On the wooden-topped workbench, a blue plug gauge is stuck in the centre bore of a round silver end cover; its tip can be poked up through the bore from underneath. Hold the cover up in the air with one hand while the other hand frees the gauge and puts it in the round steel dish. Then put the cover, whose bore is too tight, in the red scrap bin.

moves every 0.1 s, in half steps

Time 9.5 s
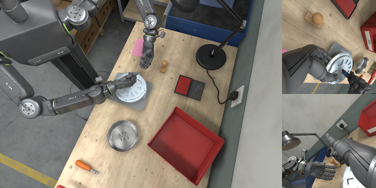C569 R482670346542500591591501458000t555580567i519540555m504541553r490538555l475541560e369676303 L494685359449510414472404505044t513489605i518433605m503433605r490432602l477431592e470630457

R496424501i501500497r500500497
R496452501i501500497m500501496r500500497
R496474501i500501497r500500497l500499498
Ri500501497m500501496r500500497
Ri500501497r500500497
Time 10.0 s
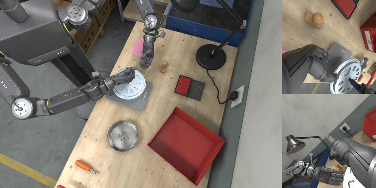C569 R482661346541499591591500459000t555580567i519539552m504540550r490536553l475539557e370668300 L494685359449510414472404505044t513489605i518433605m503433605r490432602l477431592e471630457

Ri500501497r500500497l500500498
Ri500501497m501501496l500500498
Ri500501497r500500497
Ri500501497l500500498
R496496501496500500500i500501497m500501496r500501497
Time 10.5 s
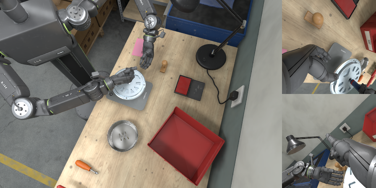C569 R482661346541499591591500459000t555580567i519538551m504539548r490535551l476539556e370668300 L494685359449510414472404505044t513489605i518433605m503433605r490432602l477431592e471630457

Ri500501497r500501497l500500498
hold
Ri500501497m501502497r500501497l500500498
hold
Rl500500498 L490498497501500502500t500499500r500502500l500502500
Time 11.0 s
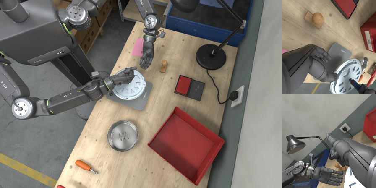C569 R482661346541500591591500459000t555580567i519537549m504538545r490534550l476538555e370668300 L494685359449510414472404505044t513489605i518433605m503433605r490432602l477431592e471630457

Rr500501497 L466500479503500512500t500490499i500505500m500502500
Rl500500498 L441502455503500518500t500497500i500503500r500503500l500503500
L432500430503500518500t500495500i500505500m500504500r500505500l500506500
Rr500501497l500500498 L433498417502500510500t500496500i500505500m500504500r500505500
L446496423i500505500m500504500r500505500l500506500
